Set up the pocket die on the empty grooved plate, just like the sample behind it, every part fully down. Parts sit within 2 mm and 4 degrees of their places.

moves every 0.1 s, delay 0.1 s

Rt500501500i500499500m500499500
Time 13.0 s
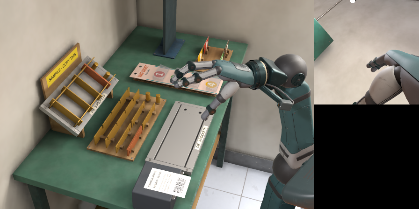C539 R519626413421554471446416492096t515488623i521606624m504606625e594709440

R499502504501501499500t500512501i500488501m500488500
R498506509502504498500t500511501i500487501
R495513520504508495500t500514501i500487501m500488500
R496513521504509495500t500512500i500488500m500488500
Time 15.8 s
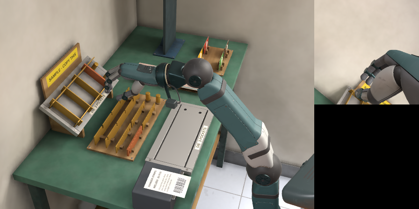C539 R470662468441579516425439525020t515529624i521565625m504564625e574710441

R495525562499513495500
R501523562499513495500
R506523562499513495500
R512523562499513495500
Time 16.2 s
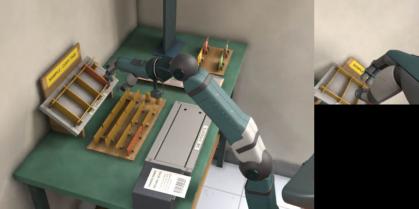C539 R469673494451584524426445540020t515529624i521565625m504564625e571711446

R517522561499513495500
R521520559498513495500
R526520558498513495500
R531519556498513495500
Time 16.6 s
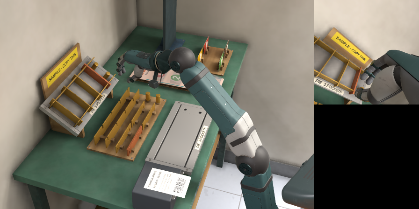C539 R477682518462588529431452555020t515529624i521565625m504564625e570712451

R535517553498513496500
R534514546498511496500
R526510532499508497500
R516505518499505498500
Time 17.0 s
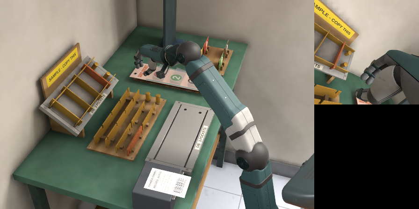C539 R489689537471591531438458566020t515529624i521565625m504564625e570712455

R509501508
hold
R501499501501500500500
hold
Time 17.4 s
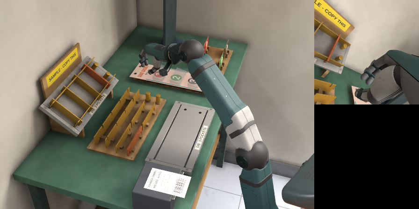C539 R491689539472591531439458568020t515529624i521565625m504564625e571712456

R501500500
hold
hold
hold
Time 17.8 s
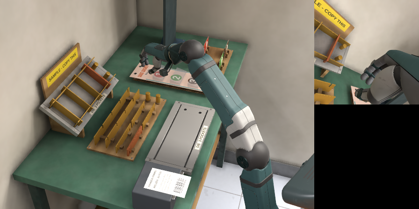C539 R491689539472591532439458567020t515529624i521565625m504564625e571712456

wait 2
Re503495496
hold
Re505491494
R499501500e506490494
Re506488493
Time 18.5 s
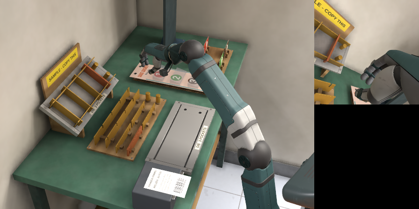C539 R491689539472591532439458567020t515529624i521565625m504564625e573709454

Re506488493
Re506487493
Re507486492
Re507485492
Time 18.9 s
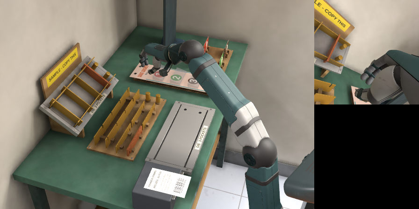C539 R491689539472591532439458567020t515529624i521565625m504564625e575705451

R500501500e507484492
Re507483492
Re506482493
Re506482493
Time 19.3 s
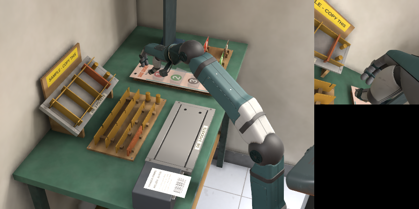C539 R491689539472591532439458567020t515529624i521565625m504564625e578696447

Re506481493
Re506480493
Re506479493
Re505479494
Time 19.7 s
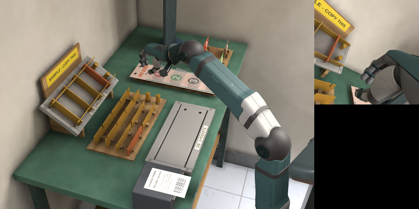C539 R491689539472591532439458567020t515529624i521565625m504564625e581688444

Re505479494
Re505479495
Re504479495
Re504479496
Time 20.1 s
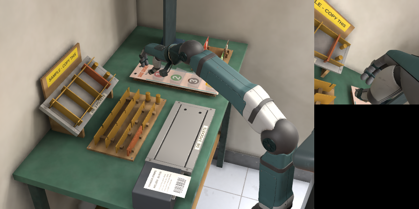C539 R491689539472591532439458567020t515529624i521565625m504564625e583679442

Re503479496
Re503479497
Re502479497
Re502479498
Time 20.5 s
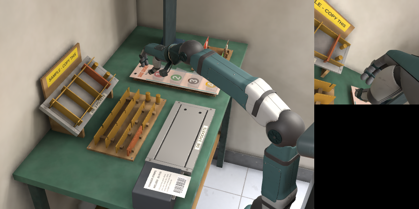C539 R491689539472591532439458567020t515529624i521565625m504564625e584672441

Re502479498
Re502479498
Re501479499
Re501479499
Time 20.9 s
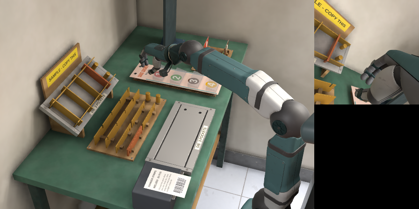C539 R491689539472591532439458567020t515529624i521565625m504564625e585661440

Re500479500
Re500479500
Re500479500
Re499479501
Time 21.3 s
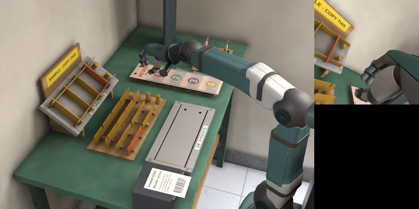C539 R491689539472591532439458567020t515529624i521565625m504564625e585652440

Re499479501
Re499479502
Re498479502
Re498479502
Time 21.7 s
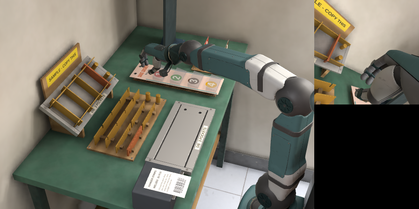C539 R491689539472591532439458567020t515529624i521565625m504564625e585645440

Re498479503
Re497479503
Re497479504
Re496479504
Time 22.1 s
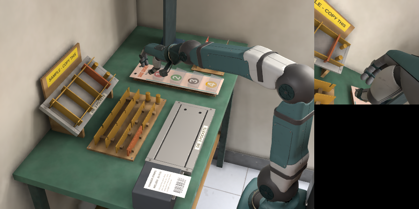C539 R491689539472591532439458567020t515529624i521565625m504564625e584634441

Re496479505
Re496479505
Re495479505
Re495480506
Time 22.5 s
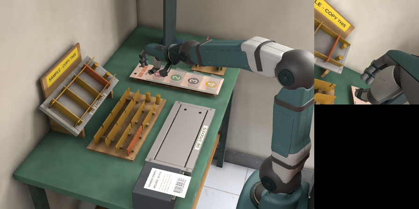C539 R491689539472591532439458567020t515529624i521565625m504564625e582627443

Re495482505
R500500500e496485505
Re496487504
R500499500e496488504
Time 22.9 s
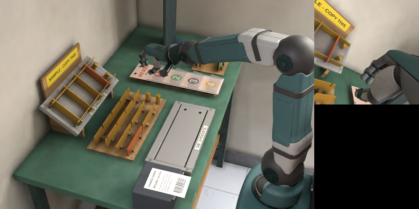C539 R491689539472591532439458567020t515529624i521565625m504564625e580619445

Re497488504
Re497489504
Re497491503
Re497492503
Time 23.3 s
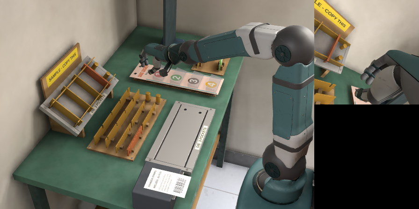C539 R491689539472591532439458567020t515529624i521565625m504564625e579613447

hold
Re498494502
R500499500
Re498495502
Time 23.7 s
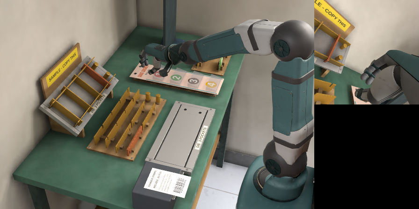C539 R491689539472591532439458567020t515529624i521565625m504564625e578611448

hold
hold
hold
hold
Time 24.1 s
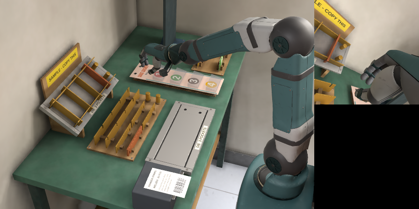C539 R491689539472591532439458567020t515529624i521565625m504564625e577610448

R500502501498500498500
R499507501495500496500
R498516502490500492500
R497524502485500488500
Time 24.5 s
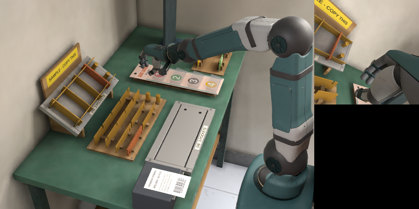C539 R491693539478594525437467570020t515529624i521565625m504564625e575611451

R497527503483500485500
R497526503483500486500
R498520502488500489500
R499512501493500494500
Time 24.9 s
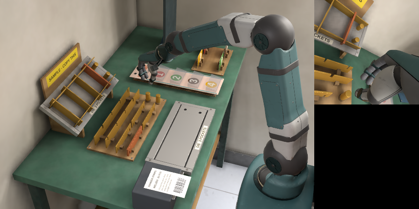C539 R491704539498600503433497574020t515529624i521565625m504564625e567614460

R500504500497500497500
hold
R500500500
hold
R500501500
R500504500
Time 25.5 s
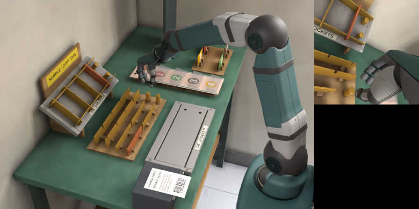C539 R491705539500600500433500574020t515529624i521565625m504564625e566615461

R500509500
R500517499
R501524498
R501524499501500501500
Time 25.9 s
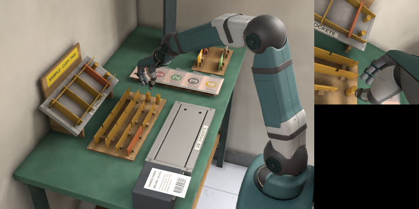C539 R491709539500600500433500574020t515529624i521565625m504564625e565615462

R500520500
R500512500500500500500
R500507499
R500503500
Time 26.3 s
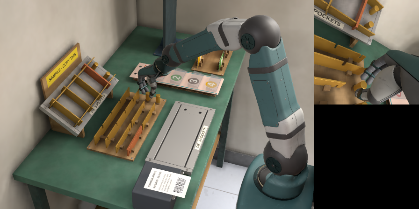C539 R491717539500600500433500574020t515529624i521565625m504564625e563617465

R500501500
hold
hold
Rt500505500i500496500m500496500
hold
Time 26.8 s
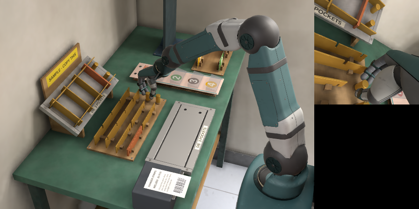C539 R491718539500600500433500574019t515530624i521564625m504564625e563617465

Rt500505500
Rt500504500i500496500m500496500
Rt500506498i500497499m500499500
Rt502517493i499490496m500495498
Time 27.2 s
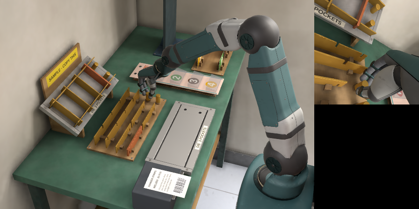C539 R491718539500600500433500574012t515534625i521560625m504560625e563617465

Rt503527488i499484493m500492496
Rt502523490i499486494m500492496
R500499500t501515494i500489496m501494497
R500497500t501514495
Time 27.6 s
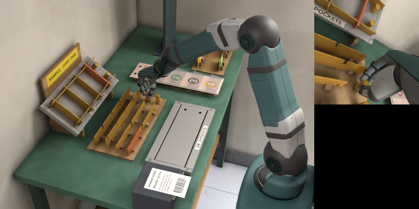C539 R491718539500600500433500574007t516538623i521559624m503560625e563617465

R500491500m501493497
R501483500
R504476498
R509471496500501500500t502516494
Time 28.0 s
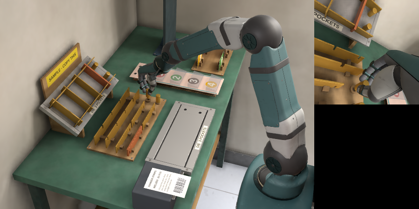C539 R491713539500600500433500574007t515537623i522558624m504560625e564616463

R520476492500503500500t502518493i498489496m501492496
R533487487499504500500t502521492i498488495m501491496
R543496482499505500500t502521491i498487495
R547501480500506500500
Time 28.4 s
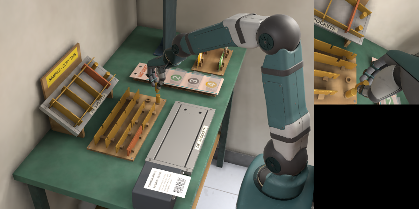C539 R501705534499600500437500577007t515537623i521558624m504560625e572612456

R548503481500507500500
R548504481499507500500t502520492
R548505481500507499500
R546506482500506499500
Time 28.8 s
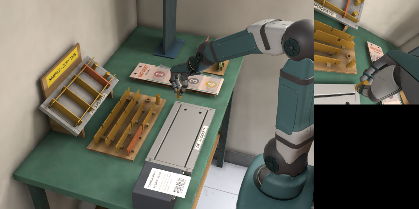C539 R521707526499600500445499583007t515537623i521558624m504560625e583609443

R539508485500506499500t502519493i499488496
R529513489500505499500t502518493
R519513494i499489496
R511510497499502499500t501511496i499493497m500493497
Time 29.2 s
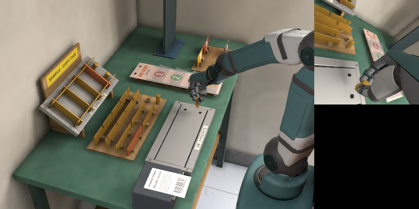C539 R536711520499600501451499587007t515537623i521558625m504560625e590609433

R506506499t501510497i500494498
Rm500494497
hold
hold
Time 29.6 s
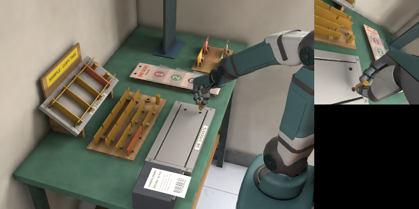C539 R538713519500600500452500588008t515536624i522558625m503560625e590609433

R499502501
R498505501i499495498m501495498
R499506501t501510497
R500506500
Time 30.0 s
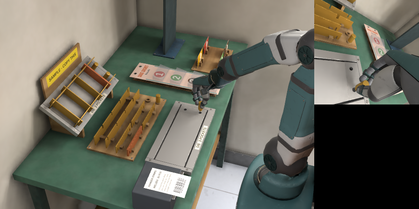C539 R537715519500600500452500588008t515536624i521558625m504560625e589609435

R500507500
R499507500
R500506500
R500504500
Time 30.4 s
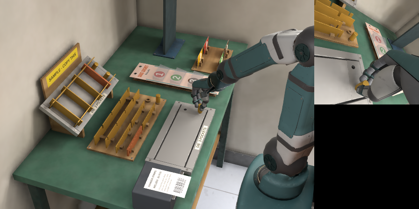C539 R537717519500600500452500588008t515536624i521558624m504560625e588609436

R500502500
R500501500
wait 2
Rt500508497i499496498m501496498
Rt500503499i500499499m500499499
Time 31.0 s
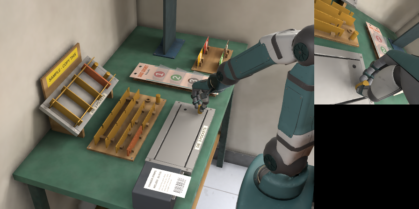C539 R537718519500600500452500588008t515536624i521558624m504560625e587609437

Rt500499500i500501500m500501500
Rt500497500i500503500m500503500
Rt500496500i500504500m500503500
Ri500503500
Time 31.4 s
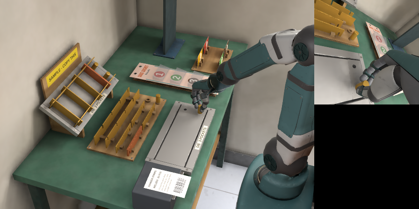C539 R537718519500600500452500588013t515534624i521561624m504562625e587609437

Rt500497500m500501500
hold
Rt500498501i500501501
R500496500
R498491500m500501501
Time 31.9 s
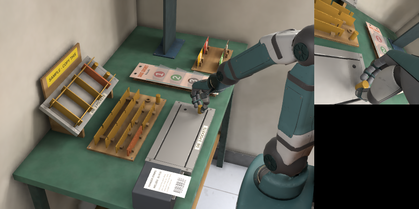C539 R537718519500600500452500588019t515530624i522564625m504564625e588609437

R492482503500499500500
R483477508500497501500i500501500
R469481514500495501500
R458488519500493500500
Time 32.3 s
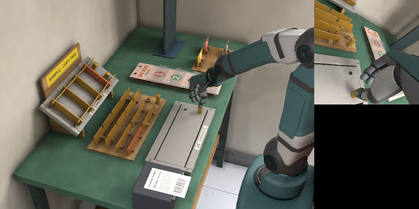C539 R532710522499600500450500586020t515529625i522564625m504565626e587609437

R451495522500492500500
R449499521501492500500
R451500520501492500500
R456501518501493500500
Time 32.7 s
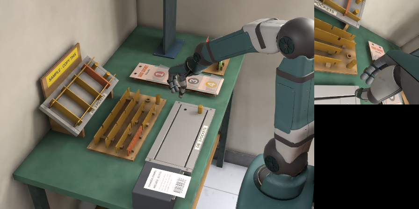C539 R512708531500600500440500580020t515529625i522565625m504565626e577611451

R468502512
R481501507500498501500
R492500502
hold
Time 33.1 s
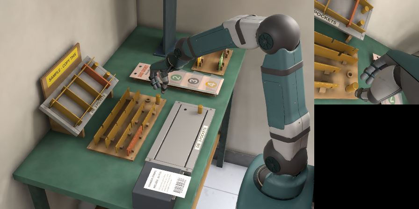C539 R501709535500600500436500577020t515529625i522565625m504565626e571612457

hold
hold
R500505500
R500510500
